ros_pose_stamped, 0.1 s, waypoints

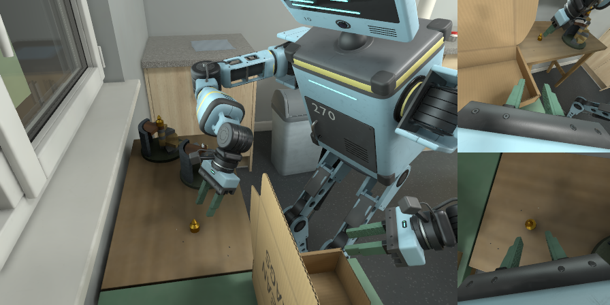R 577 -21 63, 46 1 -89, 3 -100 1, 46. L 407 306 138, 46 -67 -58, -82 -57 0, 36. Base. Camera 848 505 639, -46 -69 -56, -83 55 0
right_pose: {position: {x: 0.5767, y: -0.0215, z: 0.0628}, orientation: {x: -0.972, y: -0.013, z: -0.237, w: 0.000}}
right_gripper: {position: 0.0457}
left_pose: {position: {x: 0.4070, y: 0.3065, z: 0.1379}, orientation: {x: 0.787, y: -0.414, z: 0.405, w: 0.212}}
left_gripper: {position: 0.0363}
base: {forward: 0.0000, left: 0.0000, turn_left: 0.000}

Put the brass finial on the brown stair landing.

right_pose: {position: {x: 0.5960, y: -0.0203, z: 0.0670}, orientation: {x: -0.991, y: 0.025, z: -0.132, w: -0.007}}
left_pose: {position: {x: 0.4064, y: 0.3068, z: 0.1372}, orientation: {x: 0.787, y: -0.414, z: 0.405, w: 0.213}}
base: {forward: -0.0001, left: -0.0004, turn_left: 0.000}
